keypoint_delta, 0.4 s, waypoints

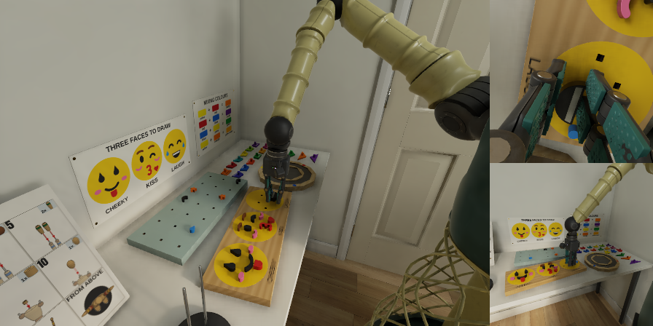R 103 450 684, 0 100 0, -96 0 28, 23. Base. Camera 510, 0 43 90, 100 0 0

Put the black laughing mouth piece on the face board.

R499502499493499505509499500 B500500500
